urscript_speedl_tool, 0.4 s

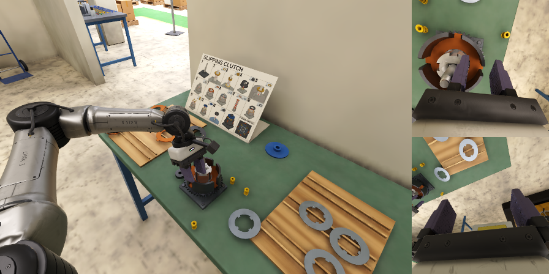R 320 176 109, 0 100 0, 52 0 -86, 94. L -34 482 391, 26 91 -33, -71 -5 -70, 37. Base. Camera 613, 0 65 76, 100 0 0

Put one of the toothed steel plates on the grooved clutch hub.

speedl(in_tool([0.000, 0.000, 0.000, 0.00, 0.00, 0.00]), a=5) # right
rq_move(0) # right
speedl(in_tool([0.043, 0.006, -0.083, 0.00, 0.00, 0.01]), a=5) # left
rq_move(162) # left
set_base([0.000, 0.000, 0.000])
